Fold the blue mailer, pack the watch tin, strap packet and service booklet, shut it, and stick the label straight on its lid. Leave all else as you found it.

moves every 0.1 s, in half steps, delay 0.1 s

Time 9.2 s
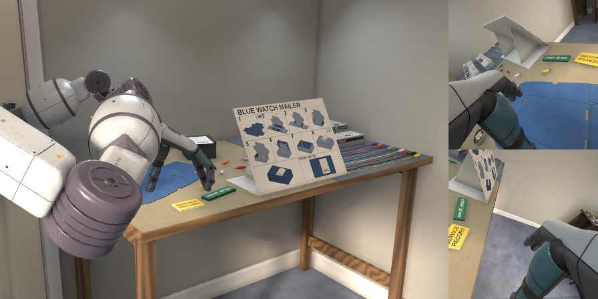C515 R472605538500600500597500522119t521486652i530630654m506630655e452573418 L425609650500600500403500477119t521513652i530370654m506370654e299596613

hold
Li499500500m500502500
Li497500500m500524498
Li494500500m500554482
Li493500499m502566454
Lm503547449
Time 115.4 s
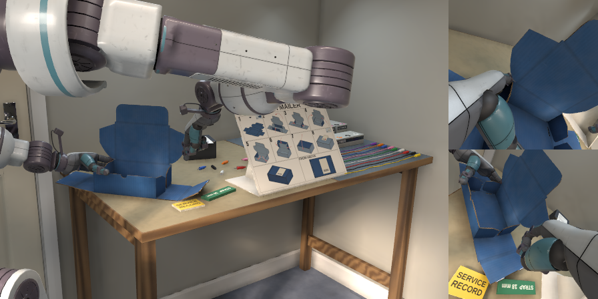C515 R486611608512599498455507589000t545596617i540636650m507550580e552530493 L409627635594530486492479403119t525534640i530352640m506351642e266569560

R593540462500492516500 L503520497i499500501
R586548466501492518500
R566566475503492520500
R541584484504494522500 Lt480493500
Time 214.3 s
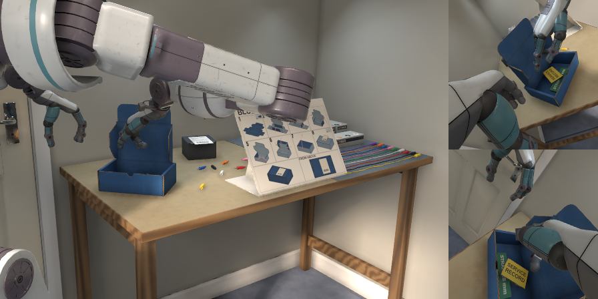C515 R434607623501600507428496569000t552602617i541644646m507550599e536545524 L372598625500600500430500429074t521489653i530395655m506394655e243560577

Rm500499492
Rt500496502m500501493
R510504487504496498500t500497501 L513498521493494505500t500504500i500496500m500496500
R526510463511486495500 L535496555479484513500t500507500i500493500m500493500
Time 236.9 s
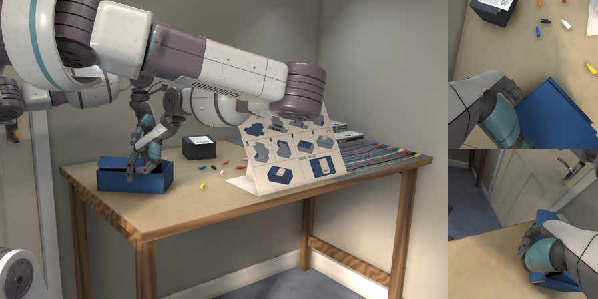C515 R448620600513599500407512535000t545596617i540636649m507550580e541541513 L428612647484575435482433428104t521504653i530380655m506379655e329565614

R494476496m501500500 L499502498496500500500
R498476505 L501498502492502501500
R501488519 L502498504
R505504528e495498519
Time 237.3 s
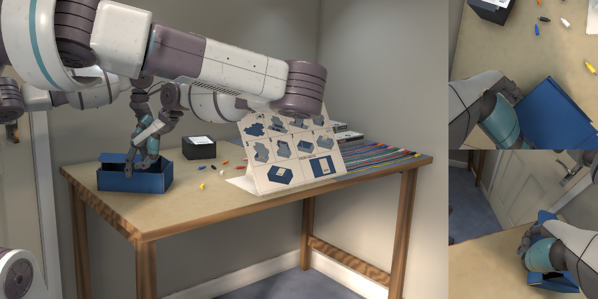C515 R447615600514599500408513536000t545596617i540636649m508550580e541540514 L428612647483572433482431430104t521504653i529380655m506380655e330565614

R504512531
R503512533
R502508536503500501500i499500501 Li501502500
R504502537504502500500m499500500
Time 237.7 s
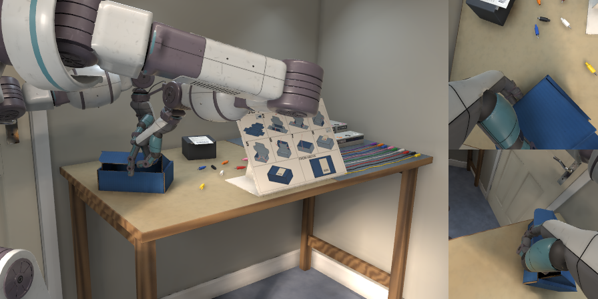C515 R448618607514599500407513536000t545596617i541635649m508550580e539541519 L428612648483572433482431430106t521504653i529377654m506379655e330565614

R504496537506502500500i498501500 Li501504500
R504492537508502499500 Li501505501
R503490533512502497500 Li501506501
R503492529516500498500m501501501 Li501507502
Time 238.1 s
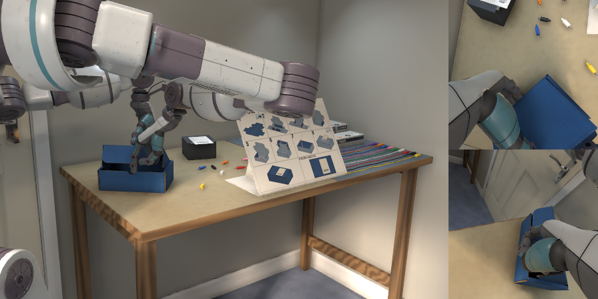C515 R449616614514599506408511537000t545596617i539636650m507549579e538542521 L428612648483573433482431430106t521504653i529377654m506379655e330565614

R504498524519500499500
R502500521519502499500i501500500m501501502 Li501508502
R502500514513502499500
hold
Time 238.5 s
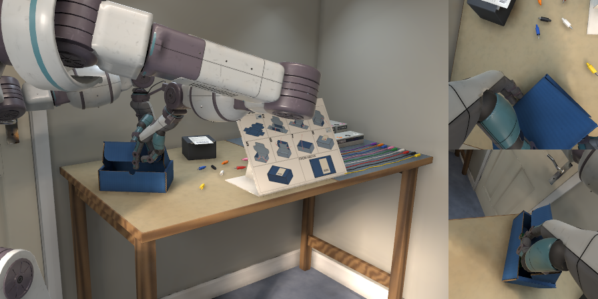C515 R449616619516597518408508538000t545596617i540636650m508550580e539543518 L428612648483572433483431430106t522505653i529377654m506380655e330565615

Li502508501
Li502509501
hold
Lt499498500
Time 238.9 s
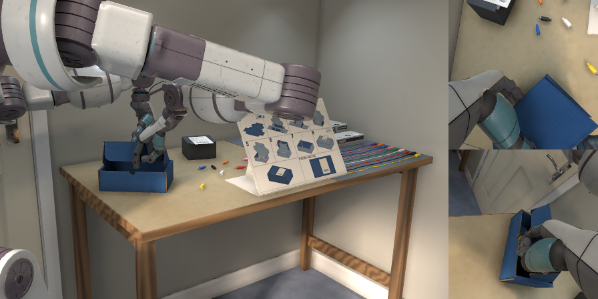C515 R449616619516597519408507538000t545596617i540636650m508550580e539543518 L428612648483572433483431430106t522506653i530379654m506380655e330565615

Lt499497500
R499500503
R500502506 L501504491507502497500i501508502
R500504511 L498506486517502495500t499497501
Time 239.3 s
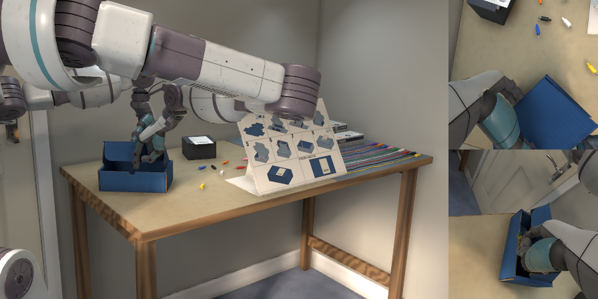C515 R449616620516597519408507538000t545596617i540636650m508550580e539543518 L428612648483573434483432429106t521506653i530380654m506380655e330565614

R502502510 L497508482523502493500t500496501
R500498506 L496512480525502492500t499495501
R500496500 L497514477527502491500i502506501
R500492496 L497520477527504491500t498493501
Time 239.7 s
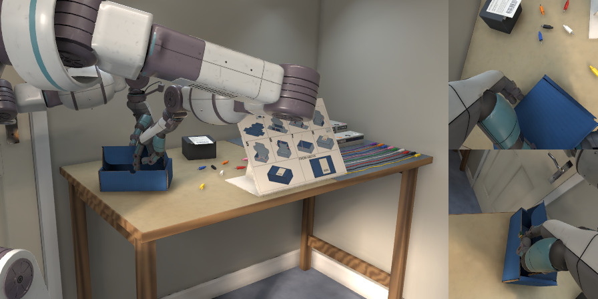C515 R449618619516597519408508537000t545596617i540637650m507550580e539543518 L428612647487584448481446418107t522508653i529382655m506380655e322567613

R500490489 L499524477527504491500t498492501i502505501
R499488481 L498524479525504492500t497490502
R497486467496502502500e510484483 L497524482526504494500i502505501
R496484454494502500500 L497516486527502493500t498493501
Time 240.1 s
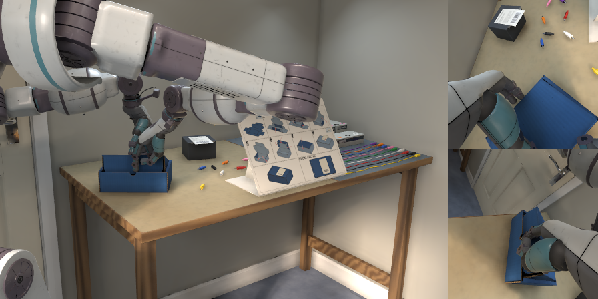C515 R449616614516597519408508538000t545596617i541636650m508550581e540542515 L428616644490592463478461410100t520502654i531383655m506380655e316571611

R498478449494500500500m500500499 L495514489527502491500e465508488
R498476449494500500500 L497514488527502493500t499498500i500501500
R497466456494500500500 L498514490529500492500t499500500i499500500
R498462464492500501500 L497518488529500492500t500501500i499499500
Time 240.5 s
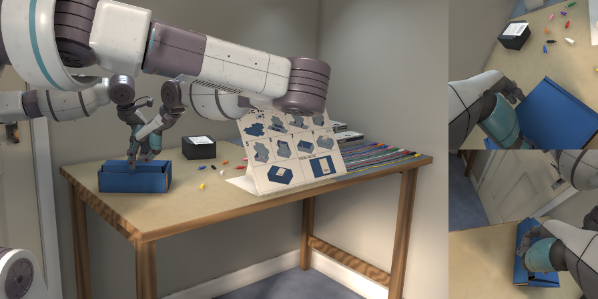C515 R448611603516598515408509538000t545596617i540636650m508550580e543538509 L427619643495598482476482405097t519499654i531384656m506380655e310573608

R501470480494500500500 L497516493523500493500t501502500i499498500
R500490496496500500500 L498510494516502496500t501503499i499498499
Lt501504499i499497499
R501502502 L501506497504500498500t501504499
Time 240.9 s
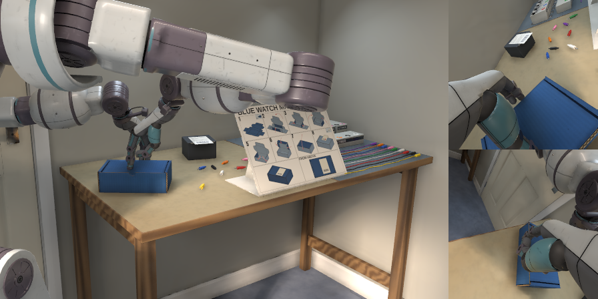C515 R448607601516598512408510537000t545596617i540636650m508550580e543536508 L427620643498600494475494403101t520501653i530381655m506380655e306575606

Lt501504500
Lt502504500
L499506498
Lt502503500
Lt502502500
hold
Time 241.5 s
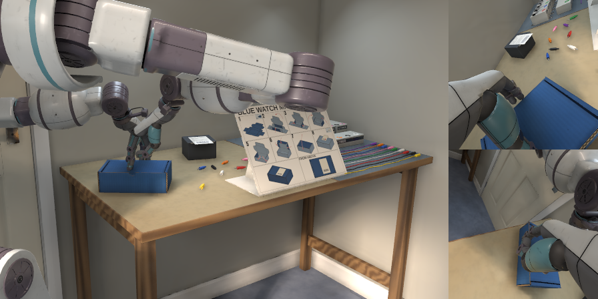C515 R448607601516598512408510537000t545596617i540636650m508550580e543536508 L427620643499600494475494403104t521505653i530380655m506380655e306575606

Lt502502499
R501498502
Lt503502499
hold
Lt502501500
Lt502500501
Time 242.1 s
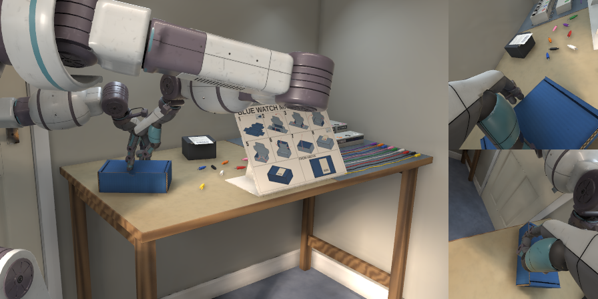C515 R448607601516598512408510537000t545596617i540636650m508550580e543536508 L427621643499600495475494403106t522506653i530380655m506380655e306575606

Rt499499502i499500500
Rt498484518i497499502m500498513 Lt502499501
Rt492451535i494496502m499510545
Rt485418535i492494503m498545567
Rt482419519i493495502m497570557
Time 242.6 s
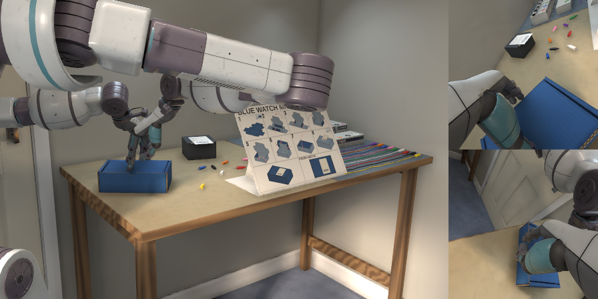C515 R448607601516598512408510537006t540566645i536633652m510552612e543536508 L427620643499600494475494403105t522505653i530380655m506380655e306575606

Rt485441502m496562529
Rt491466495i498498501m501533506 Lt502499500
Rm501519499
Rt498492497 Lt501499500
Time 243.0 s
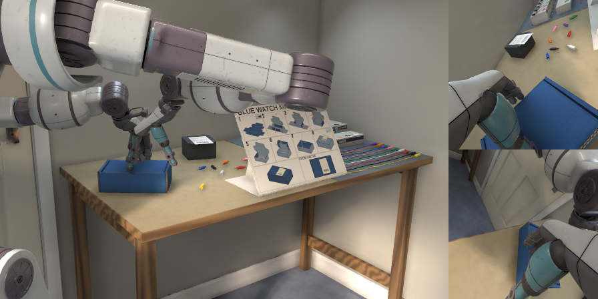C515 R448607601516598512408510537114t523491653i530630653m505621655e543536508 L427620643499600494475494403105t522505653i530380655m506380655e306575606

Rt499501500i500499500m501500499 Li500501500
Rt499507501i500496501m500491500 L498482501t500495500i500504500m500504500
Rt500510501i500494500m500488500 L498452505t500492500i500507500m500507500e498478516
R510500520508492492500t500511500i500494499m500489500 L489440509502506499500t499490500i500509500m500510500
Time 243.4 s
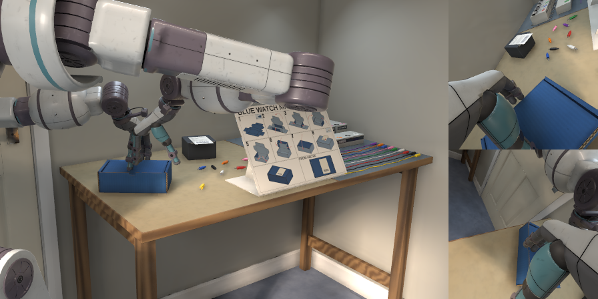C515 R449607601516598512408510537106t522494653i530622656m506620654e544536508 L427616643499600495475495403096t522500653i530384655m506383655e306573607

R521500545517478482500t500511500i500493499m500489500 L477452512500516500500t499490500i500510500m500511500
R528500562520468475500t500510500i500493499m500489500 L469472513500526500500t500489500i500511500m500511500
R530502568521466472500t500511500i500491500m500489500 L466482516502532499500t500489500i500511500m500511500
R530502568521468472500t500511500i500490500m500489500e491494536 L463486515501534497500t500490500i500511500m500511500
